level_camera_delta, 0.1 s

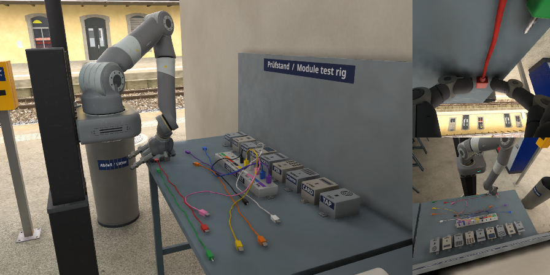R -254 548 1489, -29 80 52, -91 -6 -41, 25, tips 0 -24 155, 30 125 157, 0 24 160, -30 125 157. Base. Camera 554, -1 28 96, 100 3 0

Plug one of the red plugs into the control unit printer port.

R499507498499501502497t500500503i500496503m500494498r500497502 B500500500
